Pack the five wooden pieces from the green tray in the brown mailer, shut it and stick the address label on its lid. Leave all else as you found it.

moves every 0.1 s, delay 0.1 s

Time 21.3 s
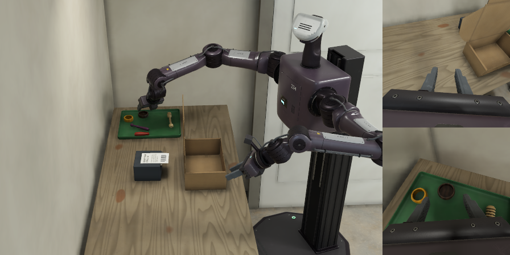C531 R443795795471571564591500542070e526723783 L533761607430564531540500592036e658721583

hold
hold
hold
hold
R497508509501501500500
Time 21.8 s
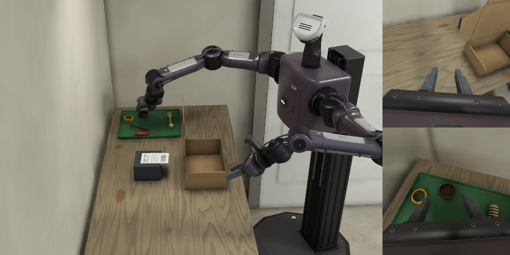C531 R443795795471571563591500542070e526723782 L533761607430564531540500592036e658721583

R494517518
R492523523
R492523522500500501491
R495520517
R497516511
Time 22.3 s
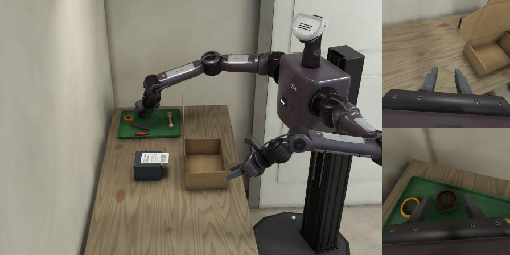C531 R438807806471571565591500541070e525730780 L533761607430564531540500592036e658721583

R499509505
hold
hold
R502498500500500500460
R502498500500500500460
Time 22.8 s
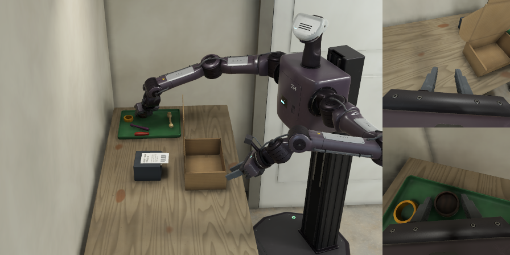C531 R438809807471571565591500541055e525732779 L533761607430564531540500592036e658721583

R501499500500500500490
R502499501500500500490
R502499500500500500490
hold
hold
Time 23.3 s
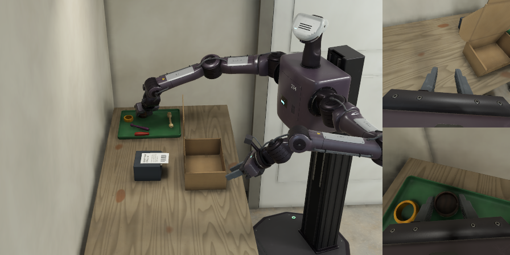C531 R438809807471571565591500541052e525732779 L533761607430564531540500592036e658721583

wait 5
R503499501
hold
hold
hold
R507485498499498500500
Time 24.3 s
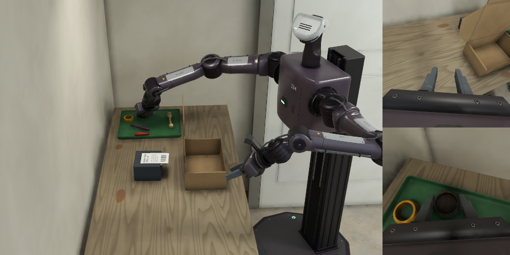C531 R438809807471571565591500541052e525732779 L533761607430564531540500592036e658721583

R513472496499495500500
R520471498499490499500
R525476498499486498500
R529477495498484498500
R533476492498483499500
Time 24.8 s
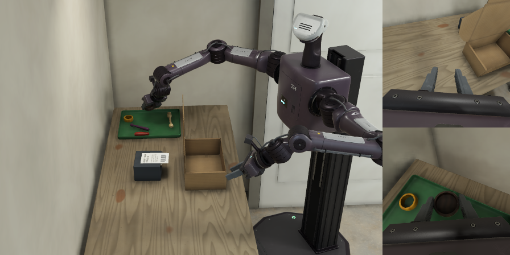C531 R449795804460573556581500559052e536720804 L533760607430564531540500592036e658721583

R537477486498483499500
R540479479498485498500
R538482474498489498500
R533487473499493498500e506494505
R529491471500495498500e498484496
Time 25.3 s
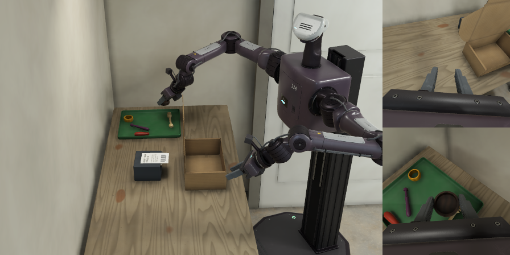C531 R468785792449575542564501577052e550717818 L533760607430564531540500592036e658721583

R530491468500495498500e495469490
R533490467499495498500e495461485
R537489467499496499500e495459481
R539489465499496498500e494460476
R538489464499495498500e494462472
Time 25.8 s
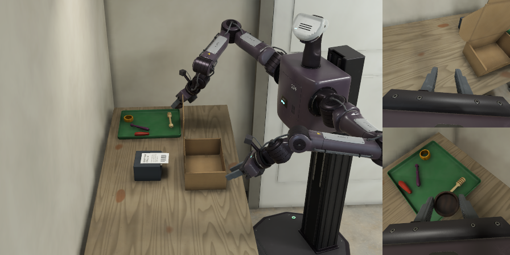C531 R484780775447576537557500582052e548703813 L533760607430564531540500592036e658721583

R537490463500495498500e493465468
R535492460500495498500e491466462
R533494456499494498500e494462453
R528496453499494498500e497463445
R523498450499494498500e496475445
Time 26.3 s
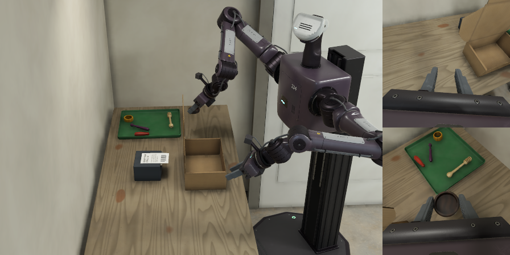C531 R504776750446578530548500588052e545678788 L533761607430564531540500592036e658721583

R516502447499494498500e496482444
R510506447498494498500e498488445
R504508447498494498500e496497450
R500510447499494498500
R497511448499494498500
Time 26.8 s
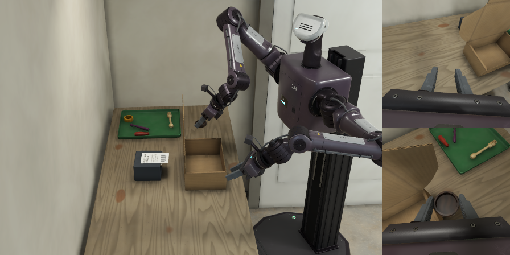C531 R508779720445581523538499593052e542674759 L533761607430564531540500592036e658721583

R495511449498494499500
R495509458498495499500
R497506470
R499503483499498500500
hold
